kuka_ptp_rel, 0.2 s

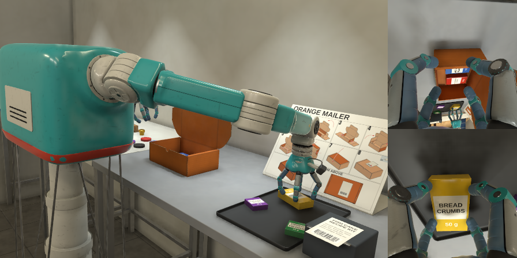R joints 48 68 -56 69 84 -77 -104, 490 -522 39, 0 0 -100, -38 92 0, 74, tips 0 -46 123, 39 0 123, 0 41 123, -45 0 123. L joints 45 44 -29 110 73 -97 -79, 454 183 166, 13 -34 -93, 73 66 -14, 56, tips 0 35 123, 35 0 123, 0 -35 123, -35 0 123. Torso joints 508. Base. Camera -454 -991 448, 70 68 -21, 71 -71 4

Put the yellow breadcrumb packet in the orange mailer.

R: PTP_REL {A1 0.17, A2 -0.05, A3 0.01, A4 -0.15, A5 0.02, A6 -0.15, A7 -0.07}
R: GRIP(59.1)
R: SET_thumb({thumb_x 0.0, thumb_y 2.0, thumb_z -1.0})
R: SET_index({index_x -3.0, index_y 0.0, index_z -2.0})
R: SET_middle({middle_x 0.0, middle_y -2.0, middle_z -2.0})
R: SET_ring({ring_x 2.0, ring_y 0.0, ring_z -2.0})
L: GRIP(56.6)
